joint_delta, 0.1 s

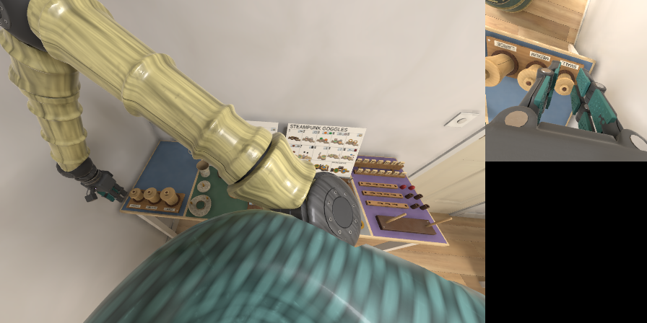R joints 122 -9 21 94 -26 -31 -82, 740 47 178, 0 0 -100, 83 55 0, 29. Torso joints 809. Base. Camera 97 -58 850, 38 -47 -79, -78 -63 0

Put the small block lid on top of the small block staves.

R516491511512506493511500 B500500500
